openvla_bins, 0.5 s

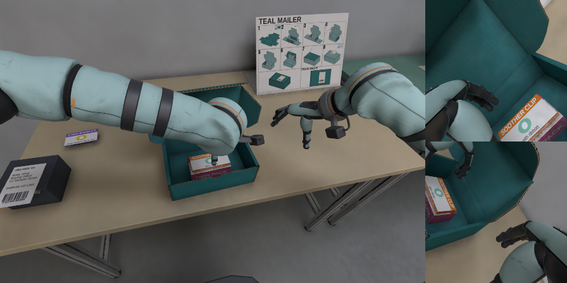R 197 -20 509, -2 66 75, -62 -60 51, 81, tips 13 -11 103, 18 89 104, 3 90 105. L -7 20 510, -2 66 75, 26 73 -63, 65, tips 13 -1 105, 18 -79 105, 3 -78 105. Base. Head -13 42. Camera 526, 2 -66 -75

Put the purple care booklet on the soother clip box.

128 128 128 128 128 128 255 128 128 128 128 128 128 128 128 128 83 187 75 128 125 126 247 128 130 128 128 126 128 128 126 128 128 128 128 128 128
